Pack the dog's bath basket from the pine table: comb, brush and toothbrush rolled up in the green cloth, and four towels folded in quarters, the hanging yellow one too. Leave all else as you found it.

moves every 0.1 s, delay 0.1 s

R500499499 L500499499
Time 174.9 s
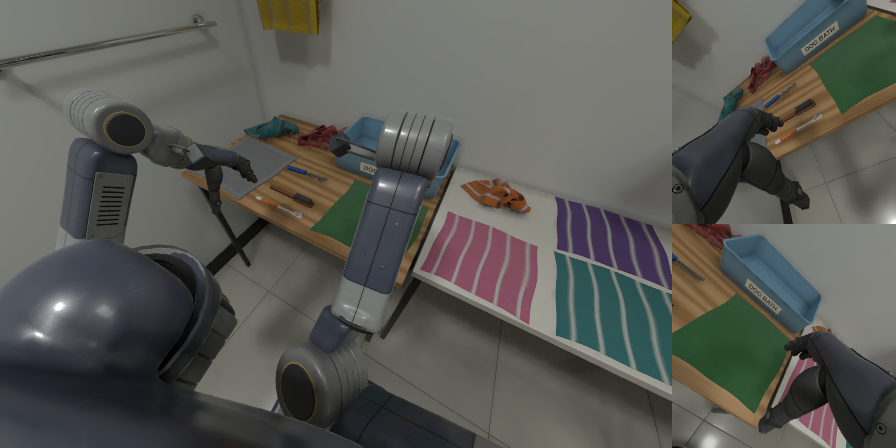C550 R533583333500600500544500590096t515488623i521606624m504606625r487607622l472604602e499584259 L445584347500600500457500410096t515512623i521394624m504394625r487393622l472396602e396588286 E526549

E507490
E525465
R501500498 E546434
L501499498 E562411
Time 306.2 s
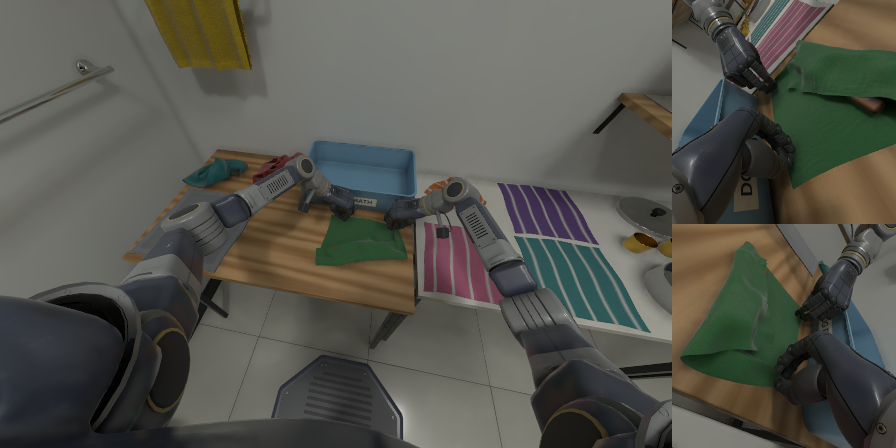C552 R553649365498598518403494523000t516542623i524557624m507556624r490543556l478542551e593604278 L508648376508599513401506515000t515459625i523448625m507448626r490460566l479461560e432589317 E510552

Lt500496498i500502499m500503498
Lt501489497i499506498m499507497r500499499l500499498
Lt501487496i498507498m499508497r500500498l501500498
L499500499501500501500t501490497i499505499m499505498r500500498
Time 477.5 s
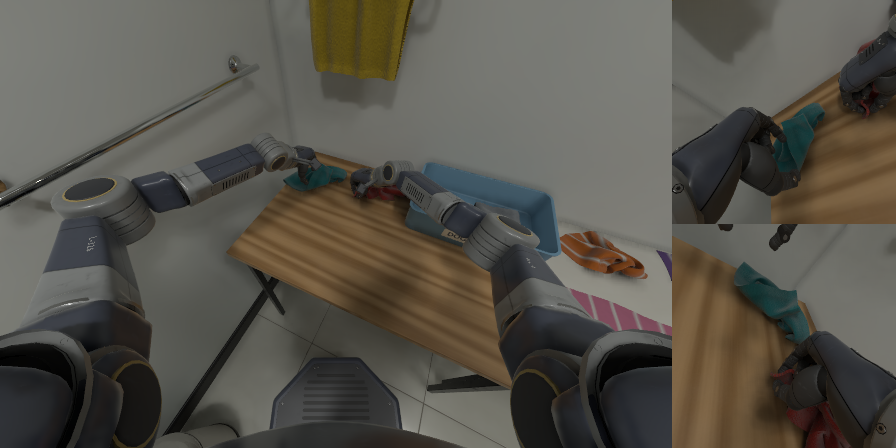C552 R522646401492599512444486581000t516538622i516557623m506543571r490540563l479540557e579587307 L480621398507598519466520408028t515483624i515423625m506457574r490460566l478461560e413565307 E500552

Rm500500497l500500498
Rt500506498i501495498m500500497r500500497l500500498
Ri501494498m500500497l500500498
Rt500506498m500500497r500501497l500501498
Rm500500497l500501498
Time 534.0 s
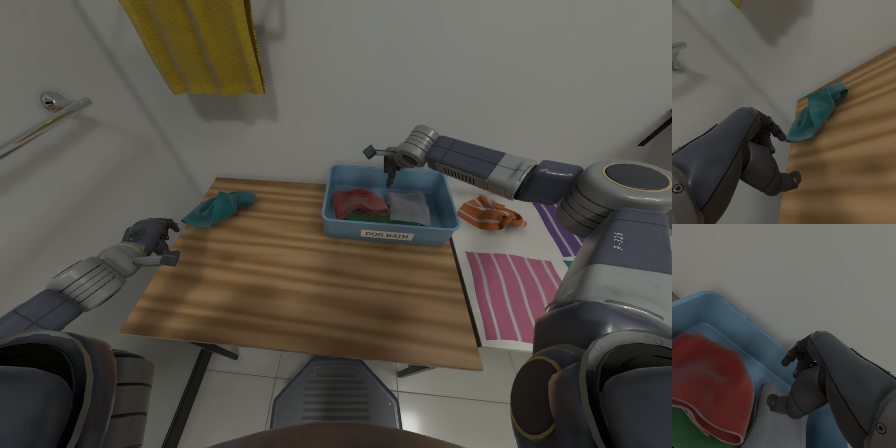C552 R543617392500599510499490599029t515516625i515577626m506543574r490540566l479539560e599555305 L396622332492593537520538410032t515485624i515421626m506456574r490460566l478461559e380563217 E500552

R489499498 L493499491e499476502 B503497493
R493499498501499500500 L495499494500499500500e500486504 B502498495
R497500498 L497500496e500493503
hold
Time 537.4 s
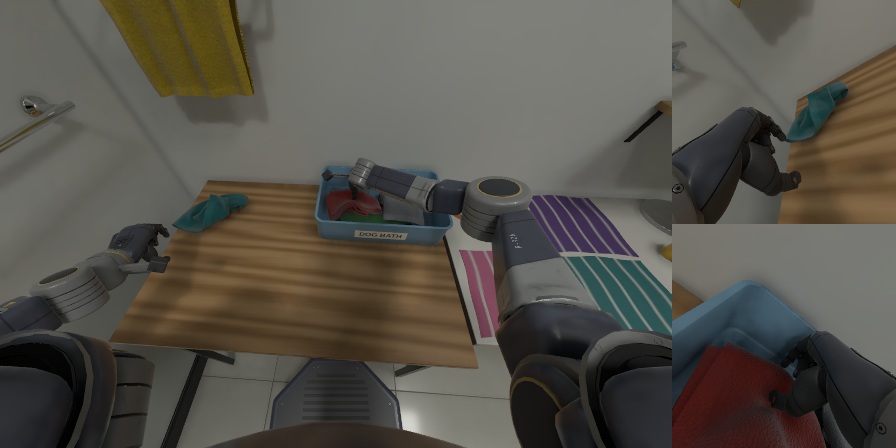C552 R519643401501600508506492599021t515522624i515573625m506544574r490540566l478539560e571571316 L392621328491593536522538410032t515485624i515421626m506456574r490460566l478461559e380551218 E500552

R501506497484500501500t500507499i500493499m500500498r500500498l501500498
R501506496485500501500t501511498i501488498m500500497r500500497l501500497
R501505495486500501500t501510498i501488498m500500497
R501505494489500500500t501509498i501490498m500500497r500500497l501500497
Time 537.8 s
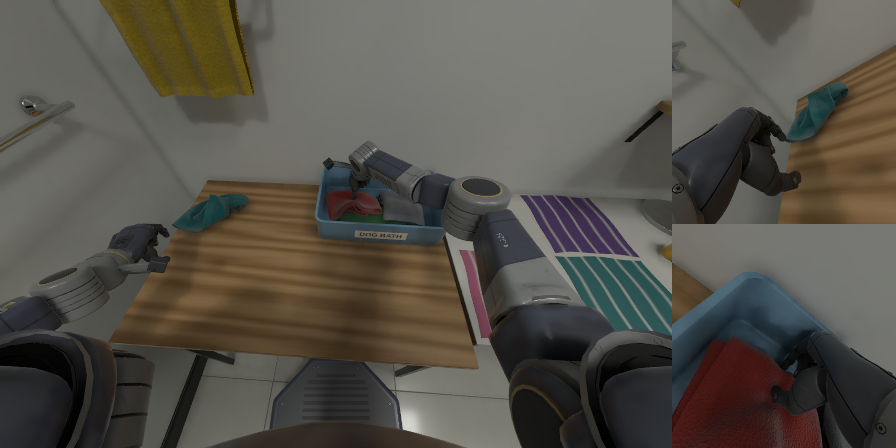C552 R519644399499599486506514599011t515529623i516567624m506543571r490540563l479539557e564572317 L392621328491593536522538410032t515485624i515421626m506456574r490460566l478461559e380551217 E500552

R501505495492500500500t501508499m500500497r500500497
R501504495494500501500i501492498m500500497l500501498
R501503495495500501500t501506499m500500497r500500497l500500498
R501503495495500500500t501506499i501491498m500500497l500500498
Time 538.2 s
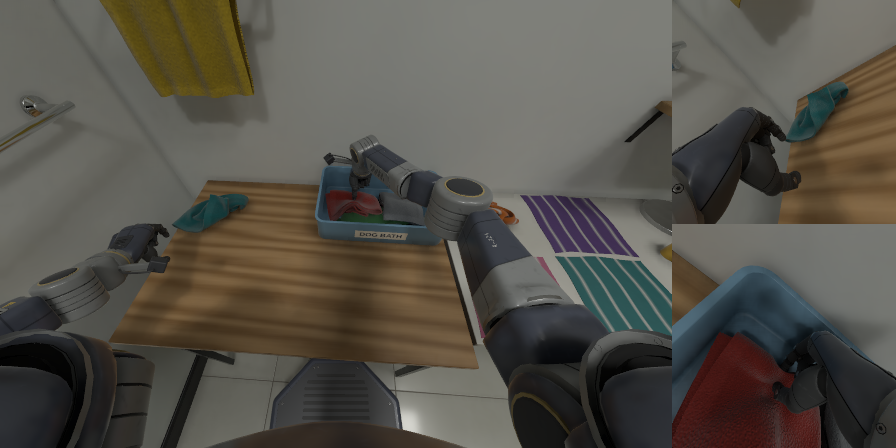C552 R519644398498597475506526596006t515534622i516565624m506544568r491540560l479540554e556572317 L392621328491593536522538410032t515485624i515421626m506456574r490460566l478461559e380551217 E500552

R501503494495500500500m500500497r500501497l500501498
R500503494t500506499m500500497
R500502494t500506499i501491498m500501498l500501499
Rt500506499r499501499l500501499
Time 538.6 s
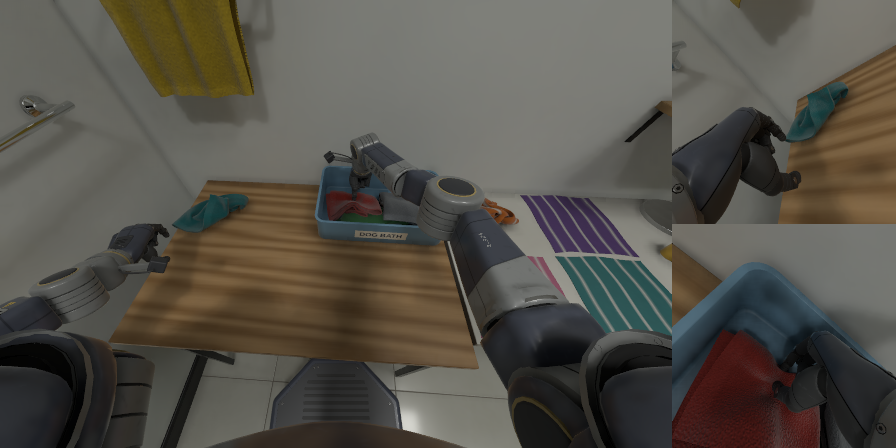C552 R519644396498595470506530595004t516535622i516564624m506544564r491541557l479541552e553572317 L392621328491593536522538410032t515485624i515421626m506456574r490460566l478461559e380551217 E500552

Rt500506499i501490498m500501499
Rt500507498r499501499
Ri501489497r500502499
Rt500508498
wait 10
R501497497501500500500
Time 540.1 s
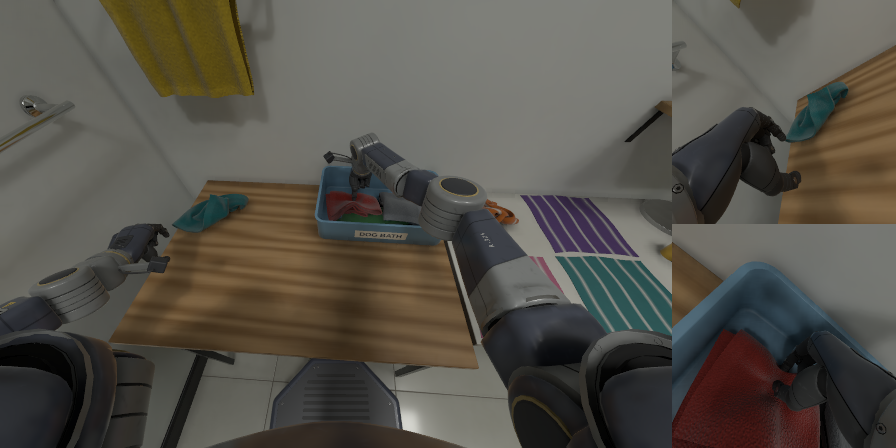C552 R519644396498595470506530595003t516536623i515563625m506545563r490543556l478542551e554572317 L392621328491593536522538410032t515485624i515421626m506456574r490460566l478461559e380551217 E500552

R501492495503500500500
R501487494504500500500e524491500
R502482493505500500500
R501478492505500500500i502490497
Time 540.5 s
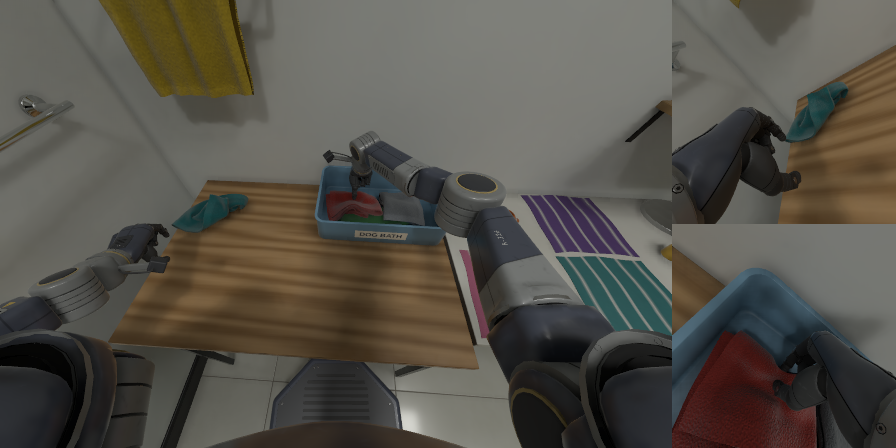C552 R519640394498597474506526596002t516536623i515562624m506545562r490543556l478542551e560570317 L392621328491593536522537410032t515485624i515421626m506456574r490460566l478461559e380551217 E500552

R501477491505500500500
R501474489505499500500t501508498
R500471488506499499500
R499467486506500499500e518479497
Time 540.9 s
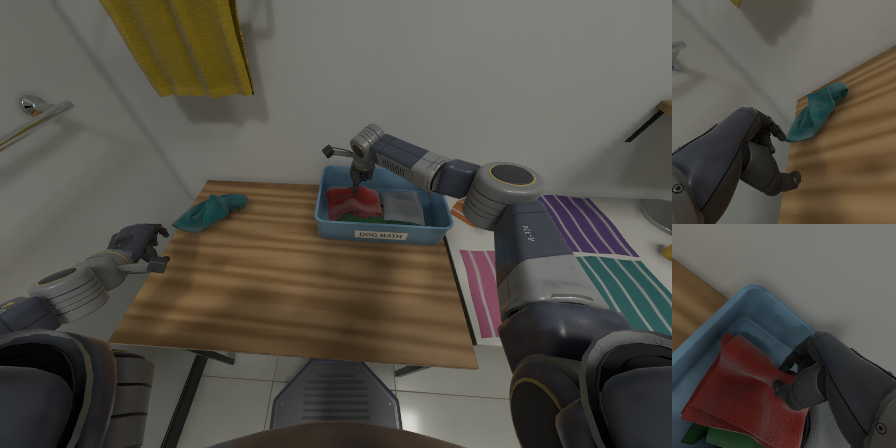C552 R519630391499598482506518598002t516536623i516561624m506545563r490543556l478542551e571565316 L392621328491593536522537410032t515485624i515421626m506456574r490460566l478461559e380551217 E500552

R498464483506500500500i501490497e517476497
R498462482507500500500e516478496
R496463482507500500500e515480494
R493462482506500500500t500509497e508479496
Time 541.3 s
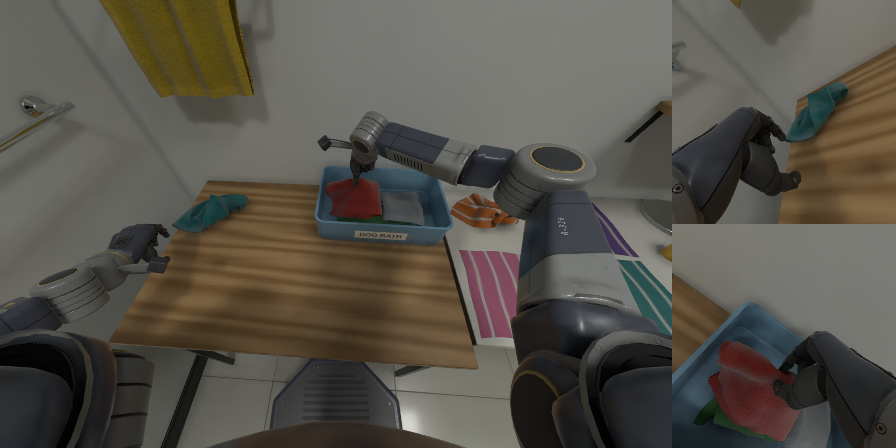C552 R518614385500600493506507600001t516536623i516560624m506545562r490543556l478542551e580555314 L392622328491593536522537410032t515485624i515421626m506456574r490460566l478461559e380551217 E500552

R489461482505500500500e503479497
R483460482505499500500e496478499
R479462481504499500500e491479500
R477469480504499500500
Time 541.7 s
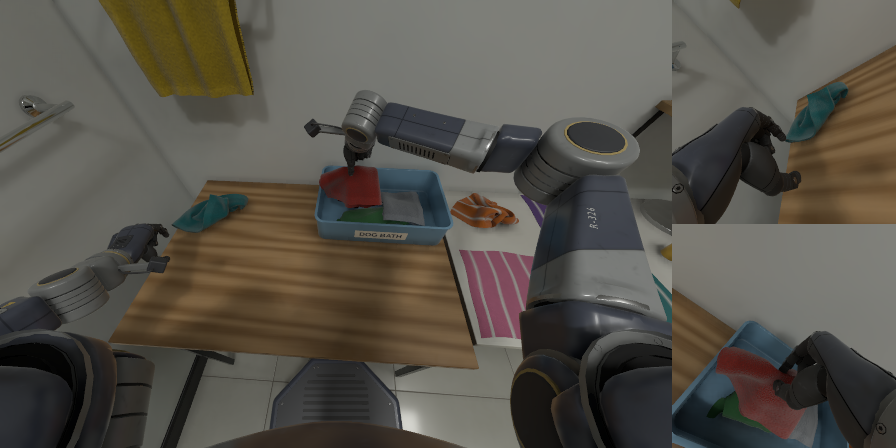C552 R512597377500600502505498600001t515537623i516560624m507545562r490543556l478542551e582546313 L392621328491593536522537410032t515485624i515421626m506456574r490460566l478461559e380551217 E500552

R476479479505499499500
R475490478
R473497477501499500500
R472500475e481496504
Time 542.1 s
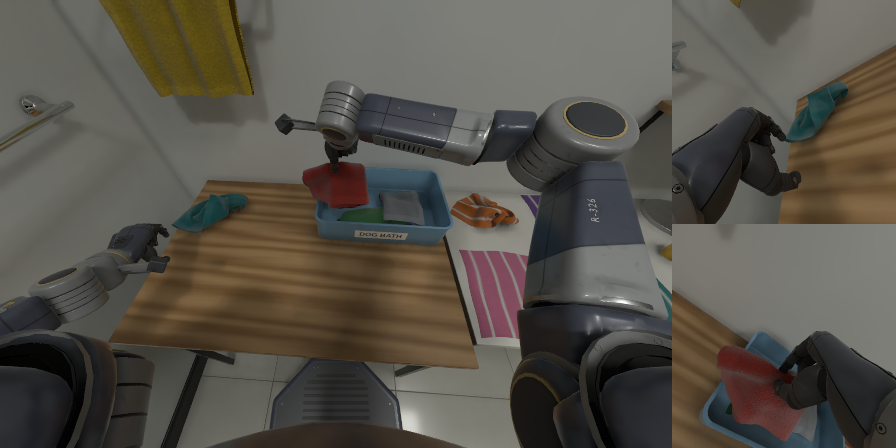C552 R501590369501600507504493600001t515537623i516560624m507545562r490543556l478542551e576540314 L392621328491593536522537410032t515485624i515421626m506456574r490460566l478461559e380551217 E500552

R470501473e477496504
R469501473e474497504
R469502472500499500500
R470502473
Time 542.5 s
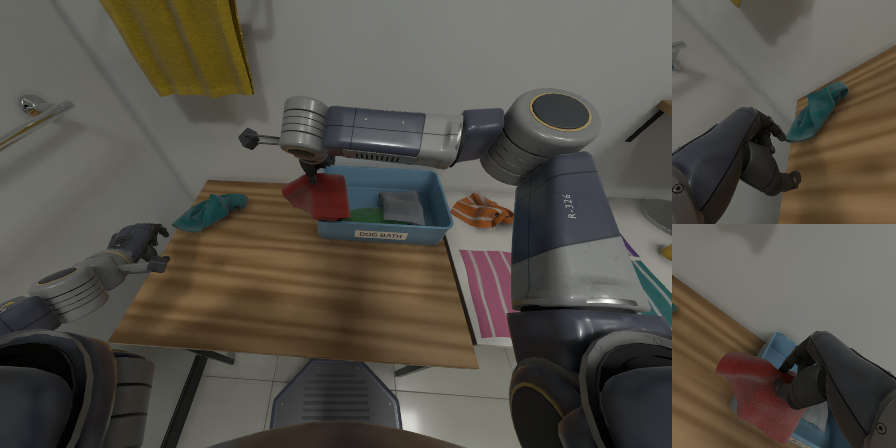C552 R487590357500600507504493600001t515537623i516560624m507545562r490543556l478542551e566538316 L392621328491593536522537410032t515485624i515421626m506456574r490460566l478461559e380551217 E500552

R471503474
R474503475
R477503477e477501500
R480505479499499500500e479500499
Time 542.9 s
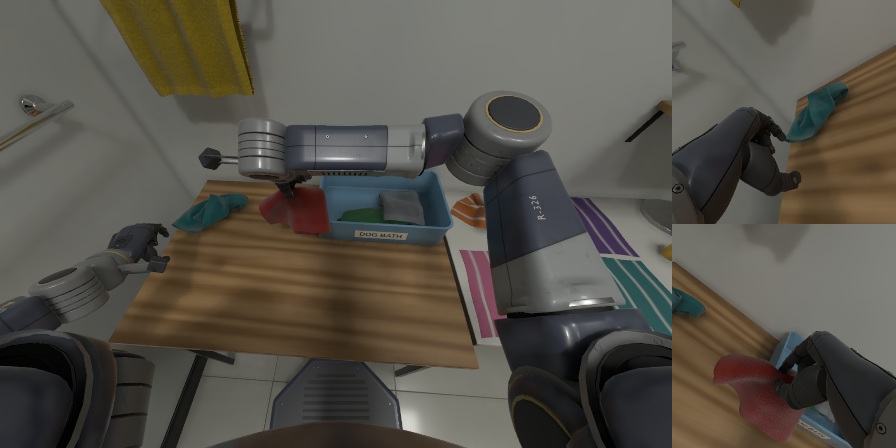C552 R475592346500600507503493600001t515537623i516560624m507545562r490543556l478542551e554539317 L392621328491593536522537410032t515485624i515421626m506456574r490460566l478461559e380551217 E500552

R483508480
R485513481499499500500
R486517482
R487520484499500501500
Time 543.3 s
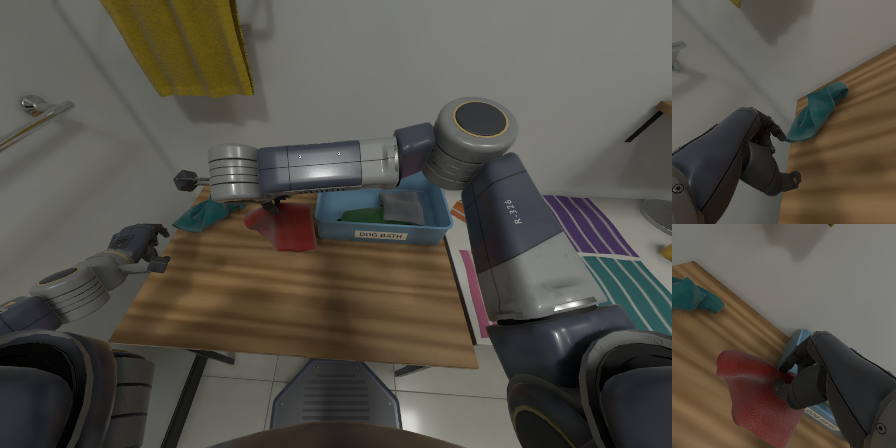C552 R467597338501600506502494600001t515537623i516560624m507545562r490543556l478542551e545541316 L392621328491593536522537410032t515485624i515421626m506456574r490460566l478461559e380551217 E500552

R488522484
R490524485499499500500e487512499
R492524487499499500500e487509498
R496515492
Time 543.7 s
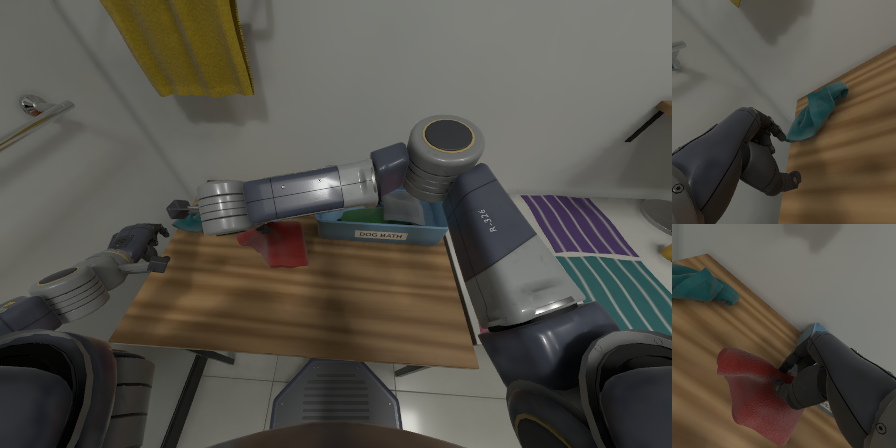C552 R461607332500600504501496600001t515537623i516560624m507545562r490543556l478542551e539546316 L392621328491593536522537410032t515485624i515421626m506456574r490460566l478461559e380551217 E500552

R499504496
hold
hold
hold
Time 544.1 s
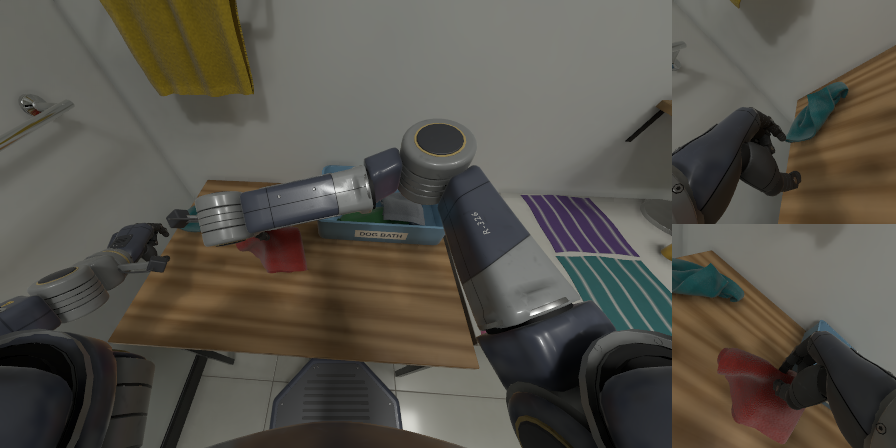C552 R460610330500600504501496600001t515537623i516560624m507545562r490543556l478542551e537547316 L392621328491593536522538410032t515485624i515421626m506456574r490460566l478461559e380550217 E500552

hold
R502499499
hold
hold
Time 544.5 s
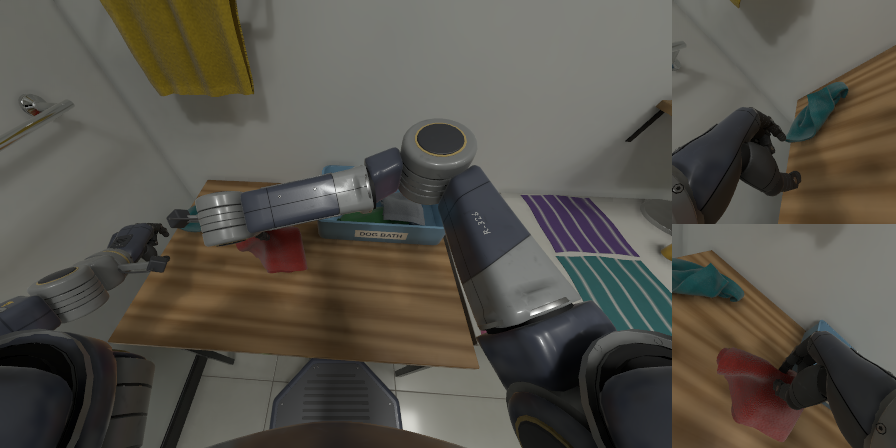C552 R461609330500600504501496600001t515537623i516560624m507545562r490543556l478542551e537547316 L392621328491593536522537410032t515485624i515421626m506456574r490460566l478461559e380550217 E500552

hold
hold
hold
hold
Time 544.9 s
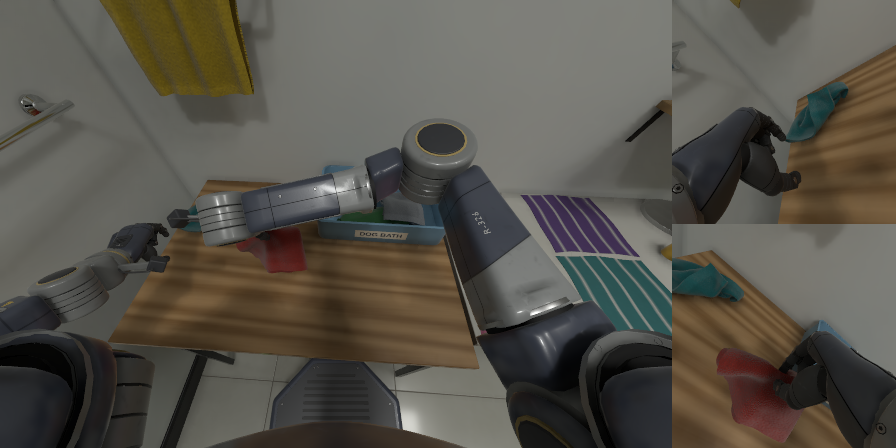C552 R461609330500600504501496600001t515537623i516560624m507545562r490543556l478542551e537547316 L392621328491593536522537410032t515485624i515421626m506456574r490460566l478461559e380550217 E500552

hold
hold
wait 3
R501507500499500500500
R501515500
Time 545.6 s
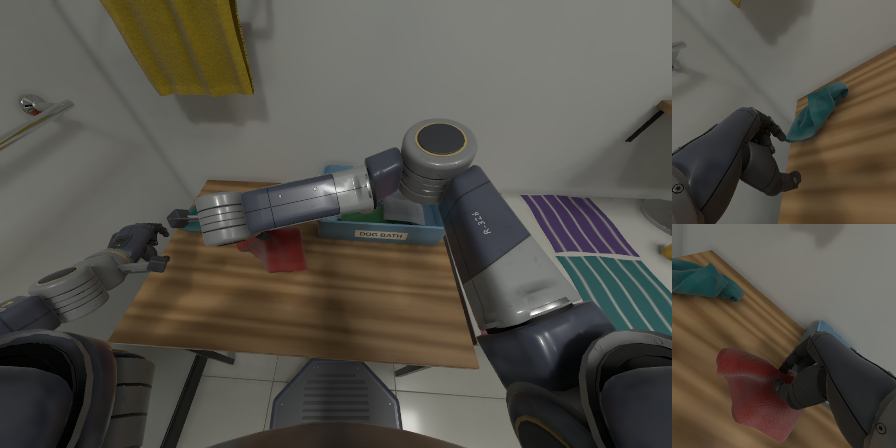C552 R461610330500600504501496600001t515537623i516560624m507545562r490543556l478542551e537547316 L392621328491593536522537410032t515485624i515421626m506456574r490460566l478461559e380550217 E500552

R501518500
R501517500
R501515500499500500500
R501514500
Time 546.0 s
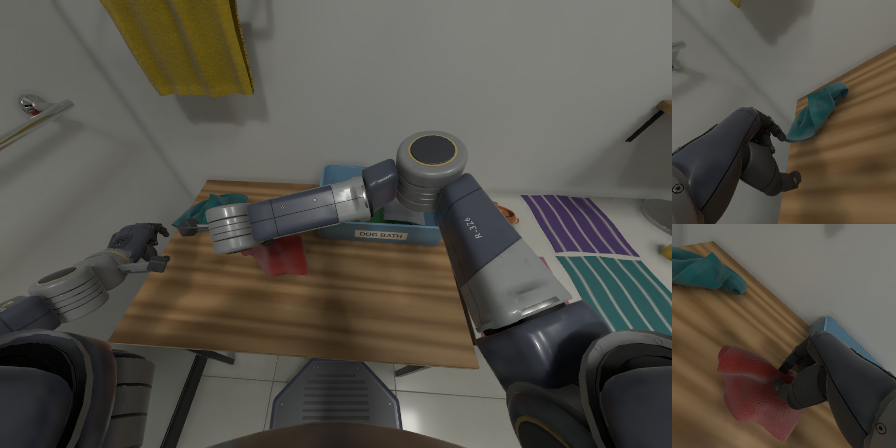C552 R461618331500600502501498600001t515537623i516560624m507545562r490543556l478542551e537552316 L392621328491593536522537410032t515485624i515421626m506456574r490460566l478461559e380550217 E500552

R501513499e499506500
R501513499e499505500
R501511500e500506500
R501511500e499505500
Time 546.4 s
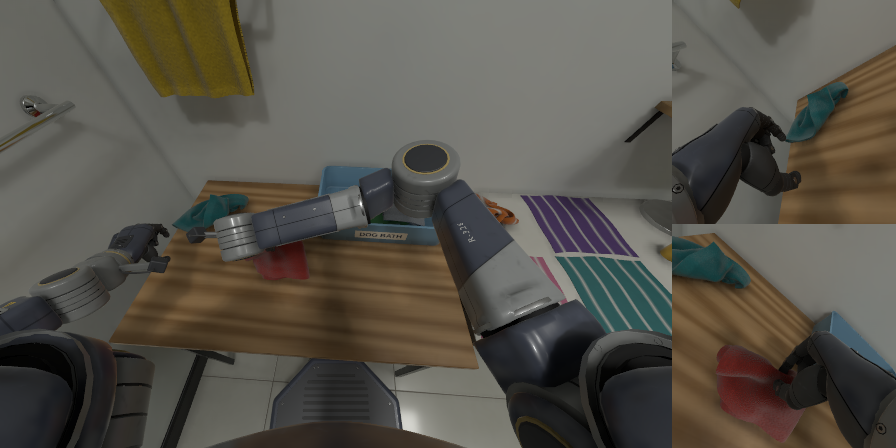C552 R461624331500600502501498600001t515537623i516560624m507545562r490543556l478542551e536556316 L392622328491593536522538410032t515485624i515421626m506456574r490460566l478461559e380551217 E500552

R501510500
R501509499
R501509499
R501508500
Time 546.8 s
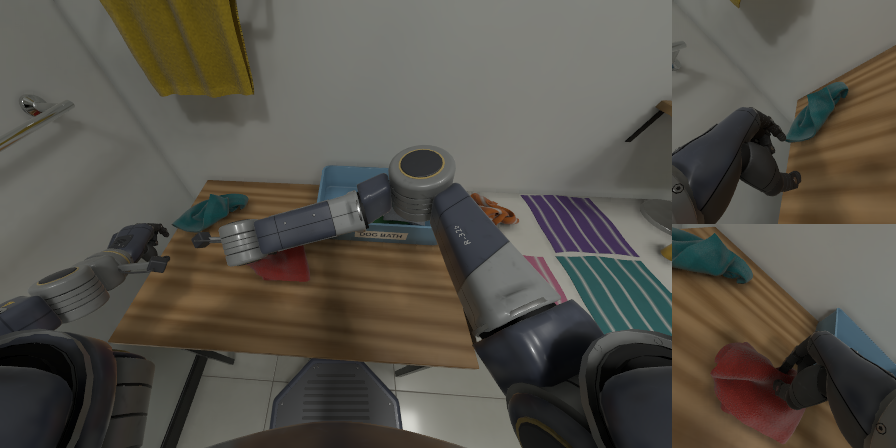C552 R461628331500600502501498600001t515537623i516560624m507545562r490543556l478542551e536557316 L392621328491593536522537410032t515485624i515421626m506456574r490460566l478461559e380551217 E500552

R501504500
hold
hold
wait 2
R501498499500500504500 L511496504498502495500t500502500i500499500
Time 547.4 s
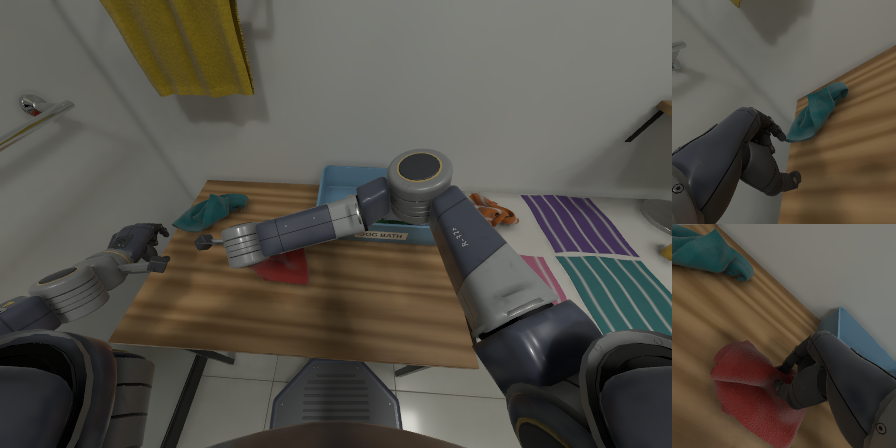C552 R461630331500600502501498600001t515537623i516560624m507545562r490543556l478542551e536559316 L392621328491593536522538410032t515485624i515421626m506456574r490460566l478461559e380551217 E500552

R502496499500500507500 L520493508495505491500
R503497500500500506500 L516494506496504494500
Le499499502
R500499498 L503499499500500499500t501501500i500498500e499511495
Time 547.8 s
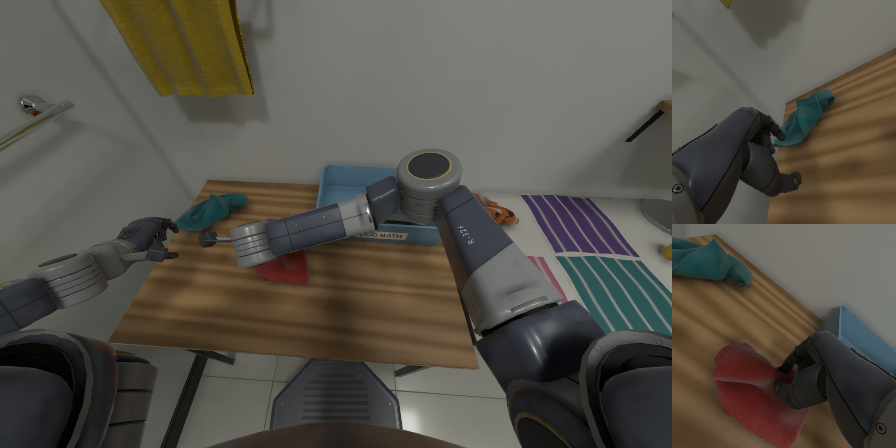C552 R461630331493600502501498600001t515537623i516560624m507545562r490543556l478542551e539559316 L398620330500595532521531407034t514487624i515420626m506456574r490460566l478461559e379542224 E500552

R500497498500499503500 L509497502498502495500
R502496499500500507500 L518495506496504492500t500501500
L516495506497503494500t500501500e500484517
R502499499500500502500e502498500 Le499504502
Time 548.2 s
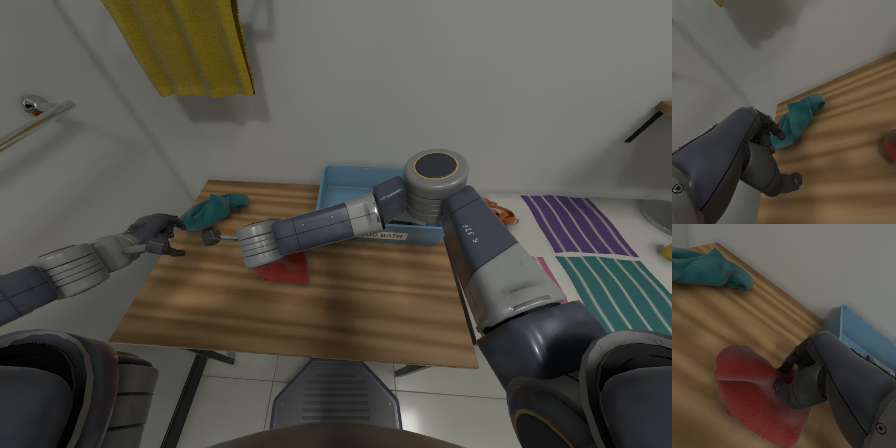C552 R461629331487599502501499600001t515537623i516560624m507545562r490543556l478542551e542560317 L403619332509595528520526406035t515488624i515418626m506456574r490460566l478461559e379539228 E500552

Re499496500 L501499499e498515493
L499499498500500500500e498519491
Lt500501500i500499500e499519493
R502499500500500503500 L509498502498503497500e499503505
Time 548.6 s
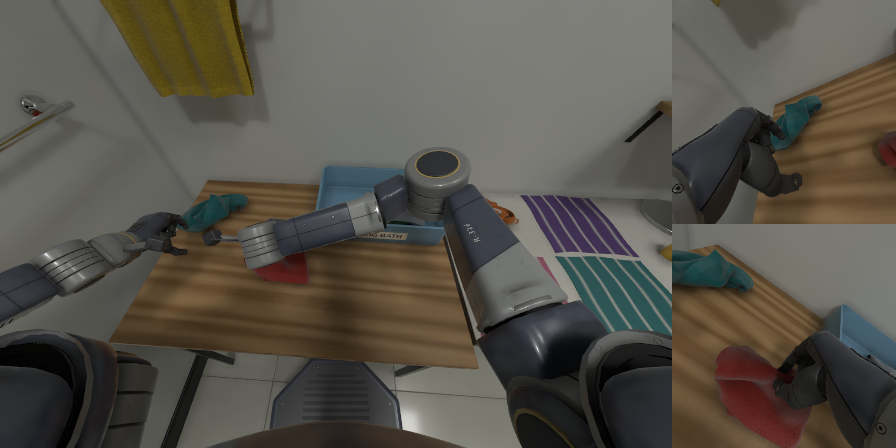C552 R461629331486599502501498600001t515537623i516560624m507545562r490543556l478542551e543559318 L404618332510596528520525405036t515488624i515418626m506456574r490460566l478461559e379544226 E500552

R503497500500500507500 L519497504496505492500t500501500e500477521
R503497500500500506500 L517496504496504493500e500478519
L508498502e499503505
L502499499500500499500e498522493
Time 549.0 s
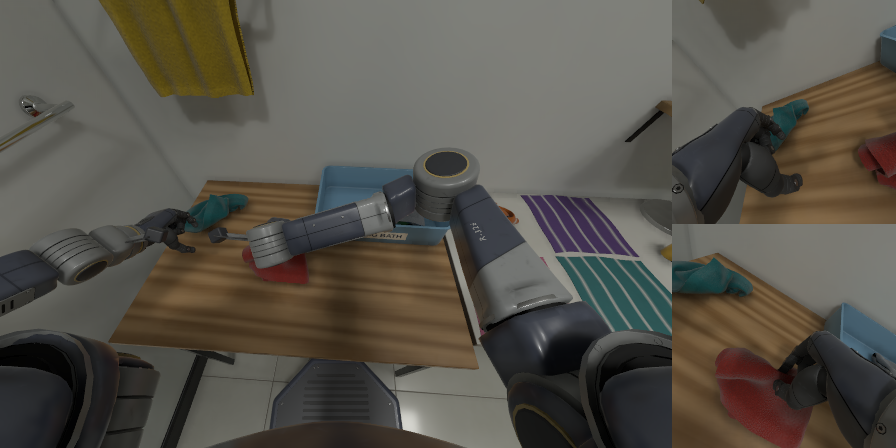C552 R461628331479598502501499600001t515537623i516560624m507545562r490543556l478542551e546560318 L409618333519596522517519403037t515489624i515417626m506456574r490460566l478461559e378540230 E500552

Le498531488
Le499536488
Le501539489
Le503542489
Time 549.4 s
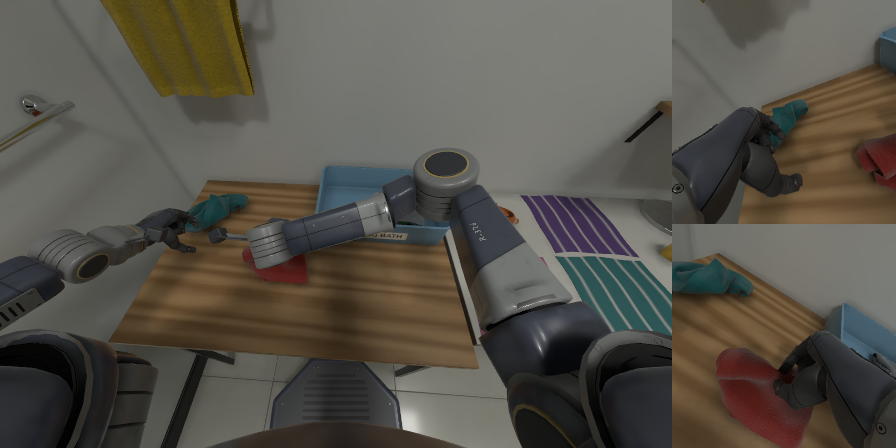C552 R461628331480598502501499600001t515537623i516560624m507545562r490543556l478542551e546560318 L410618333520595523517519403037t515489624i515417626m506456574r490460566l478461559e378552226 E500552

Le506545491
Le508544494
Le511545496
Le513544499
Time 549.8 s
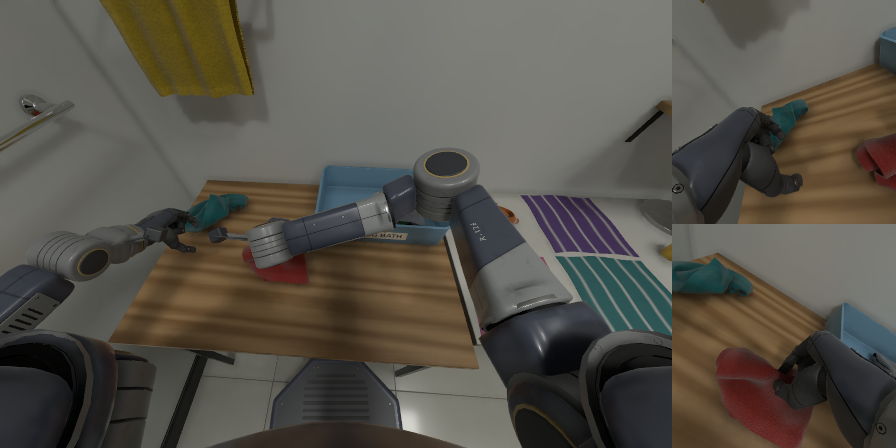C552 R461628331480598502501499600001t515537623i516560624m507545562r490543556l478542551e546560318 L410617333520595523517519403037t515489624i515417626m506456574r490460566l478461559e380570221 E500552

Le515542501
Le518543504
Le520542507
Le522540509
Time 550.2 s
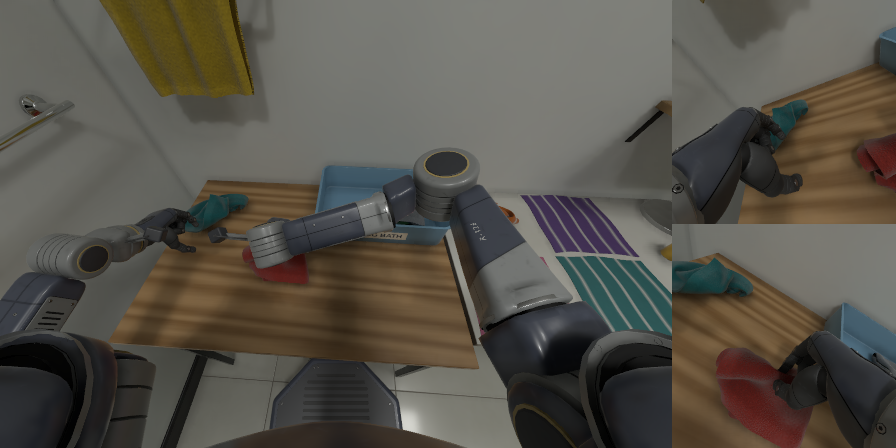C552 R461628331480598502501499600001t515537623i516560624m507545562r490543556l478542551e546560318 L410617333520595523517519403037t515489624i515417626m506456574r490460566l478461559e387590221 E500552

Le524537512
Le525535514
Le526532516
Le526529517
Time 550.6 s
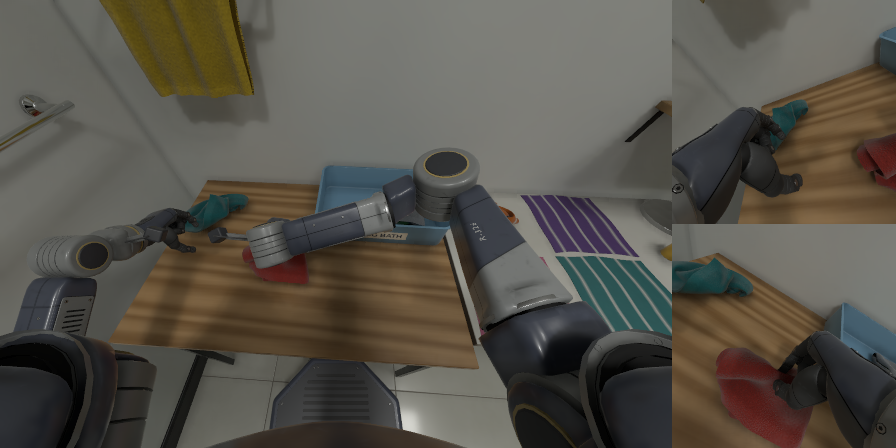C552 R461628331480598502501499600001t515537623i516560624m507545562r490543556l478542551e546560318 L409617333520595523517519403037t515489624i515417626m506456574r490460566l478461559e398607226 E500552

Le526526518
Le526523519
Le525519519
Le524516519
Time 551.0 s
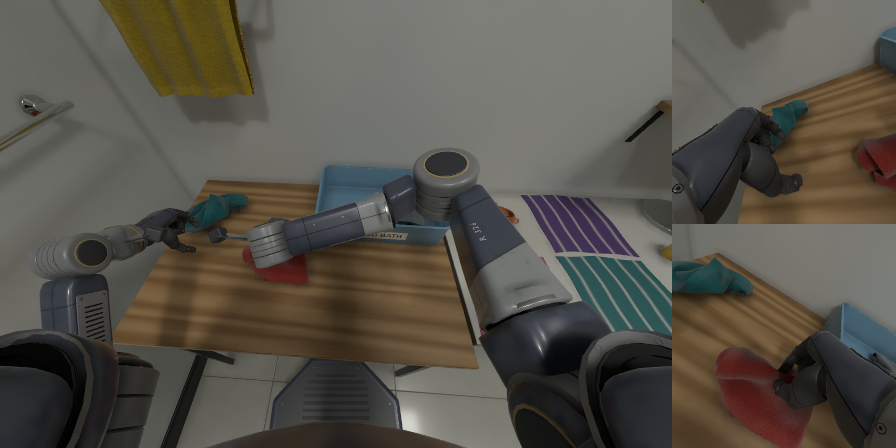C552 R461628331480598502501499600001t515537623i516560624m507545562r490543556l478542551e546560318 L409617333520595523517519403037t515489624i515417626m506456574r490460566l478461559e409619233 E500552

R501499499500500501500 L503499500499501499500t500502500i500498500e519512518
R501498499500500505500 L512499501497503495500e504503514
R502497499501500508500 L521499502495505491500
R502497499501500509500 L524498501495505491500
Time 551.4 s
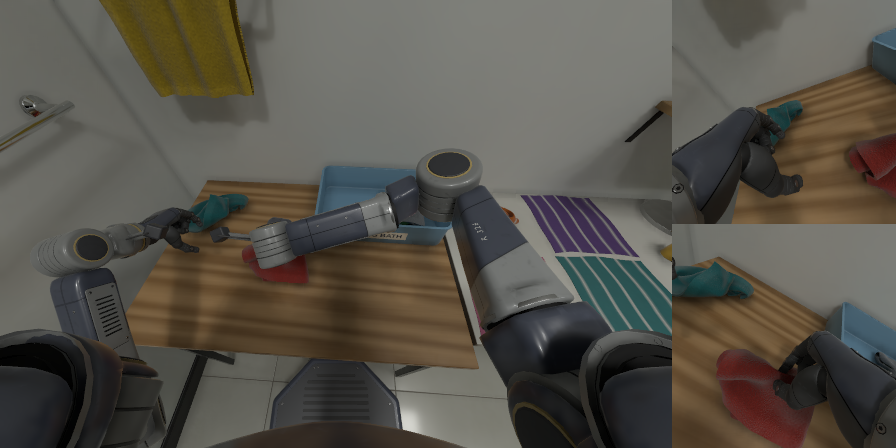C552 R461628331475597502502499600001t515537623i516560624m507545562r490543556l478542551e547560318 L413618334526595519515515402039t515491624i515416626m506456574r490460566l478461559e417623240 E500552

R502497499500500509500 L524499500497504493500t500501500i500499500
R502497499500500508500 L525500500497503493500
R502498499500500508500 L525501499497504493500t500501500i500499500
R502498499500500508500 L523501498497504493500t500501500
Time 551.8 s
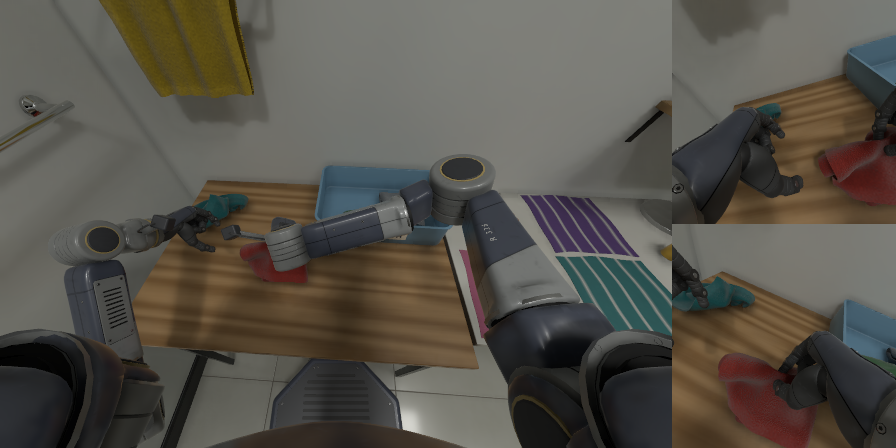C552 R461626331463593502502498600001t515537623i516560624m507545562r490543556l478542551e554563318 L424618334538592511510508401041t515491625i515415626m506456574r490460566l478461559e415623243 E500552

R502498499500500508500e512505499 L523502497497504493500t500501500i500499500
R502498499500500508500 L524503496497504493500
R502499499500500508500 L522503495497504493500
R502499499 L513501496
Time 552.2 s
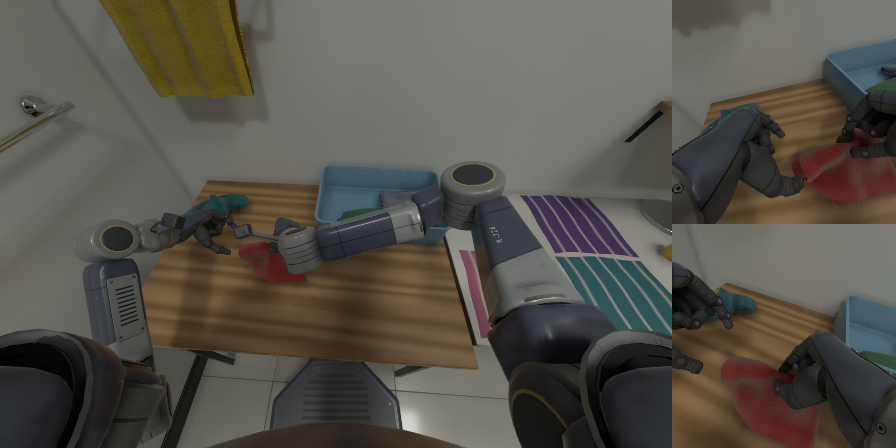C552 R461626331452588502502499600001t515537623i516560624m507545562r490543556l478542551e559566318 L434619333548588505505503400042t515492625i515414626m506456574r490460566l478461559e418624244 E500552

hold
hold
L500501499t500502500i500498500
R501502499 L503505498
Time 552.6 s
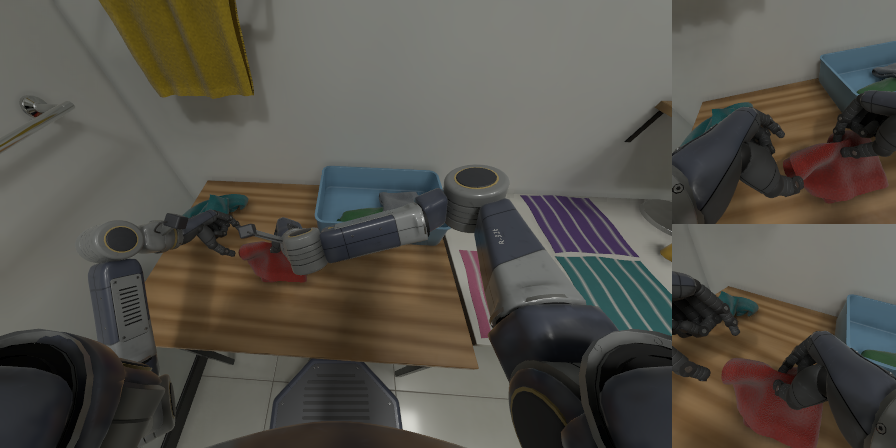C552 R461626331450587502502499600001t515537623i516560624m507545562r490543556l478542551e561567317 L436619332550587503504502400042t515492625i515414626m506456574r490460566l478461559e419625244 E500552

R502505499 L506509497t500503500i500497500e507505495
R503505499 L507512497
R502504499 L507513498
R502503499 L506513498
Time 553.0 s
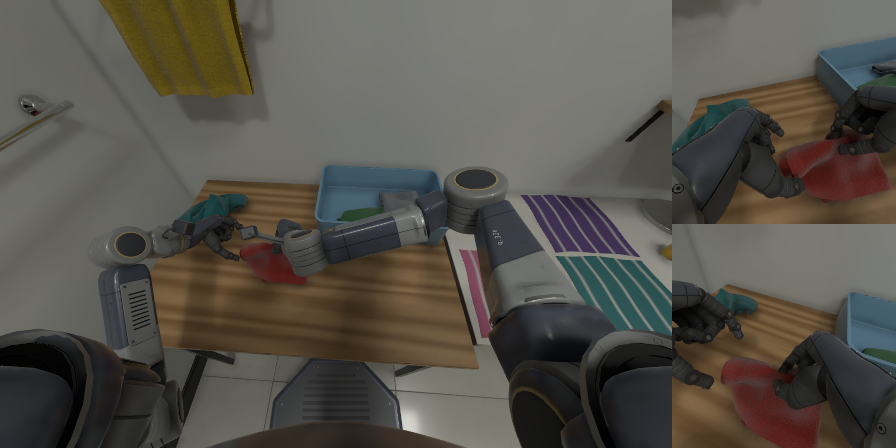C552 R461627331450587502502499600001t515537623i516560624m507545562r490543556l478542551e561568317 L438624331550587503504502400046t515495625i515411626m506456574r490460566l478461559e422626242 E500552

R502503499 L506514498
R502502500e500499500 L506514499
R501502499e499499500 L507515499
R501501499 L507516499
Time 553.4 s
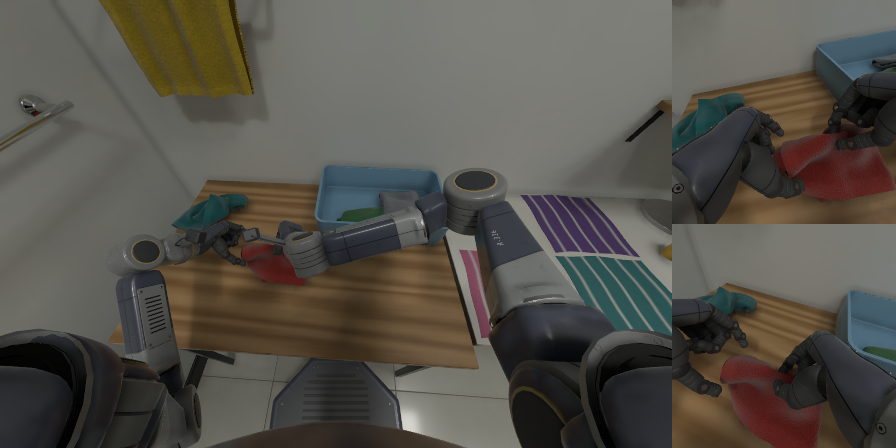C552 R462629331450587502502499600001t515537623i516560624m507545562r490543556l478542551e562569317 L440630331550587503504502400047t515495625i515411626m506456574r490460566l478461559e430629241 E500552

R501501499 L506515499
L504509499
R501500499
hold
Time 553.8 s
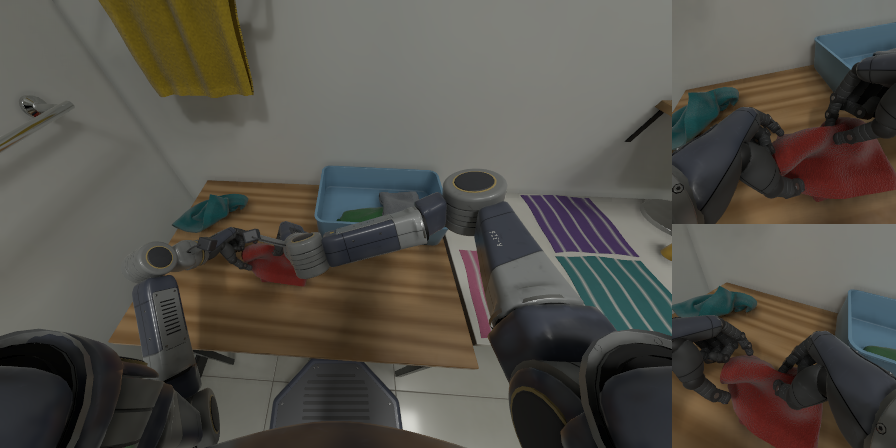C552 R462630331450587502502499600001t515537623i516560624m507545562r490543556l478542551e561569317 L442636331550587503504502400047t515495625i515411626m506456574r490460566l478461559e437630239 E500552

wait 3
L501499499
hold
L501499499
hold
L501499499
Lt500498500i500502500
L502499499t500496500i500504500m500500499r500500499
Lt500498500i500502500m501500500r500500499
L502499499t500498500i500502500m501500500
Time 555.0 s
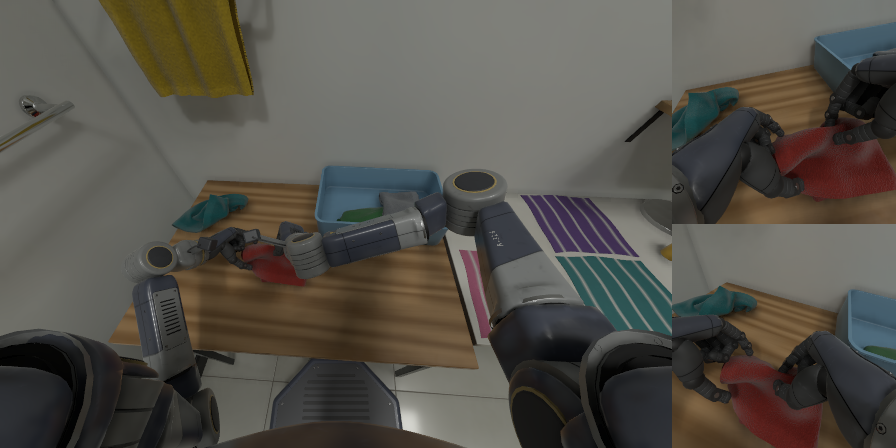C552 R462630331450587502502499600001t515537623i516560624m507545562r490543556l478542551e562569317 L443635331550587503504502400044t515494625i515413626m506456574r490460566l478461559e438630239 E500552

L502499499t500494500i501506500m500500498r500500499l501500499
L503499499t500496500i500504500m499500500r500500501l501500501
Lt500497500i500504500r500500501
L502499499t500497500i500503500l500500501
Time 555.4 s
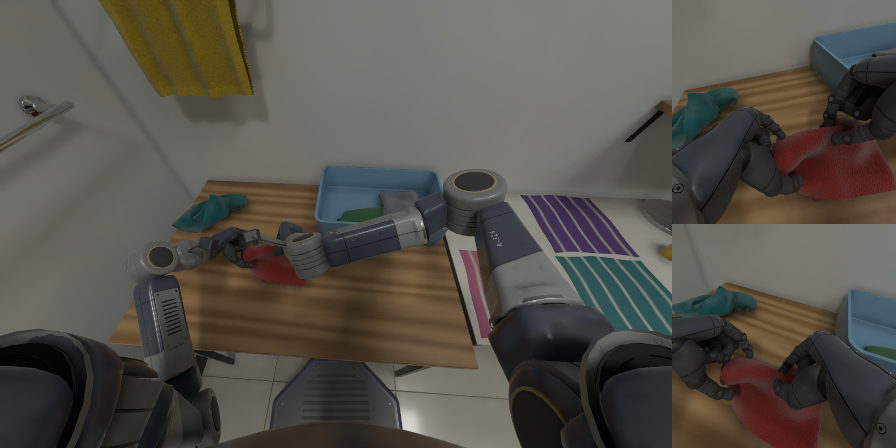C552 R462630331450587502502499600001t515537623i516560624m507545562r490543556l478542551e562569317 L443635331550587503504502400037t515489625i515418626m506456573r490460565l479461559e438630239 E500552

L502499499i500504500r500500499l500500499
L502499499t500499500r500500499l500501500
L502499499t500496500i500505500r499500500l500501500
L503500499r500500501l500500501
